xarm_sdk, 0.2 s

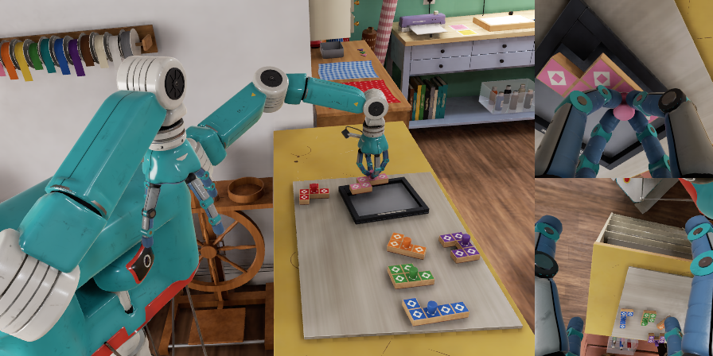R 288 31 375, 0 0 -100, 0 100 0, 126, tips 0 -73 123, 72 0 123, 0 72 123, -72 0 123. L 310 745 80, 0 1 -100, -67 74 1, 13, tips 0 12 122, 12 0 122, 0 -14 122, -14 0 122. Base. Camera 752 -352 770, -52 69 -51, 82 56 -9
right.set_servo_cartesian([288.3, 31.5, 374.7, -180.0, -0.2, 180.0])
right.set_gripper_position(850)
right.move_thumb(0.0, -72.5, 123.2)
right.move_index(72.4, 0.0, 123.3)
right.move_middle(0.0, 72.4, 123.3)
right.move_ring(-72.4, 0.0, 123.3)
left.set_servo_cartesian([309.8, 745.3, 79.7, 179.6, 0.3, -138.0])
left.set_gripper_position(85)
left.move_thumb(0.0, 12.2, 121.8)
left.move_index(12.0, 0.0, 122.3)
left.move_middle(0.0, -13.9, 122.2)
left.move_ring(-14.1, 0.0, 122.2)
base.move(0.0, 0.0, 0.0)

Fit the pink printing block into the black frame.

right.set_servo_cartesian([288.3, 31.4, 374.7, -180.0, -0.2, 180.0])
left.set_servo_cartesian([308.7, 744.7, 78.4, 181.1, 0.0, -138.0])
left.set_gripper_position(0)
left.move_thumb(0.0, -0.4, 114.1)
left.move_index(-8.6, 0.0, 108.7)
left.move_middle(0.0, 7.0, 109.3)
left.move_ring(6.8, 0.0, 109.4)
